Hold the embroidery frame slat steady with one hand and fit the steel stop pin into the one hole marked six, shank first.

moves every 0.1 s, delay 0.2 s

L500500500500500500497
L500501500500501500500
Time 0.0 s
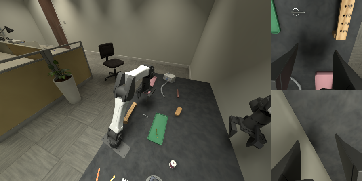C539 R638637307500600501416499554075 L513637386501600500415501553075

L500502499500504500490
L500504497500509501500
L501507495500515502482
L502508493500521502500
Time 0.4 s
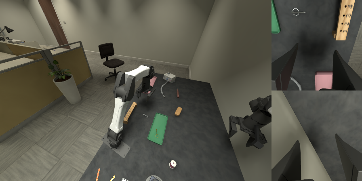C539 R638637307500600501416499554075 L513637386501600500416501554075

L502509492500525502490
L501509492501528502500
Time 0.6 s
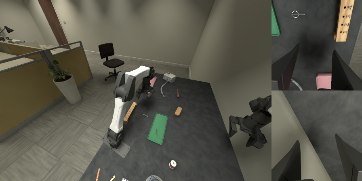C539 R638637307500600501416499554075 L514639384499600498420500561057

L500509493501529502492
L500509493501530502500
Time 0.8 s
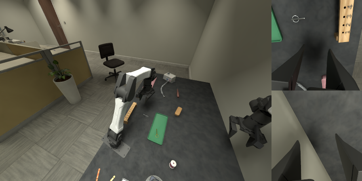C539 R638637307500600501416499554075 L514640383498600498426500567049

L500509494501530502492
L500510494501530502500
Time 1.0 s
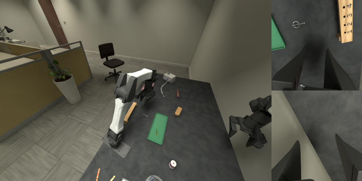C539 R638637307500600501416499554075 L514642380497600497435500576041

L500510494501530502492
L501510494501530502500
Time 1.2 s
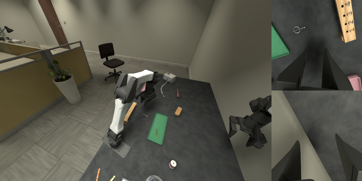C539 R638637307500600501416499554075 L514643379495600497446500584033

L501509494502530502496
L502509494502529502500
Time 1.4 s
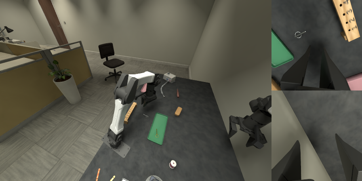C539 R638637307500600501416499554075 L514645376493600497461500592025

L502509495502529502500
L502509496501529502500
